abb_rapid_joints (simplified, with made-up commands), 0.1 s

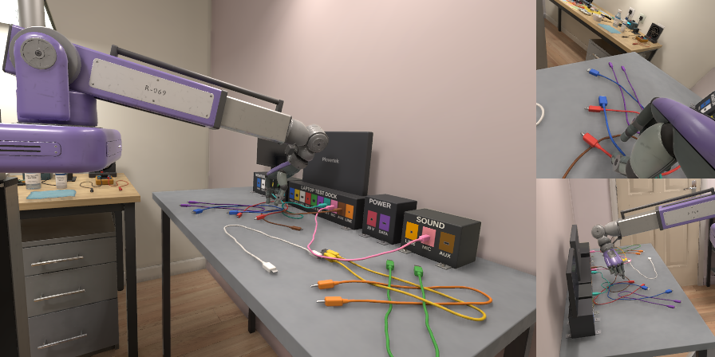R joints 1 78 163 26 -104 -113, 583 53 54, -17 -14 -98, -45 89 -5, 5, tips 15 31 122, 16 64 123, 6 37 86, -9 31 78, -18 32 70. Torso joints 682. Base. Camera 262 -756 248, 35 93 -14, 94 -34 5
MoveAbsJ [1.2,78.3,162.8,25.7,-104.1,-112.8], v10, fine, tool0;
g_MoveTo 4.7;
Set_thumb [15.0,30.8,121.9];
Set_index [15.7,64.2,122.5];
Set_middle [6.2,36.8,86.4];
Set_ring [-8.6,31.4,78.0];
Set_little [-18.5,31.9,70.0];
Set_torso [682.2];
Set_base [0.0,0.0,0.0];

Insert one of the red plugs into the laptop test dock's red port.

MoveAbsJ [0.5,78.5,156.0,24.3,-102.9,-111.7], v300, fine, tool0;
g_MoveTo 4.8;
Set_thumb [14.8,30.4,122.3];
Set_index [15.8,63.4,122.7];
Set_ring [-8.6,31.4,77.7];
Set_little [-18.2,32.0,70.4];
Set_base [0.0,0.1,0.0];
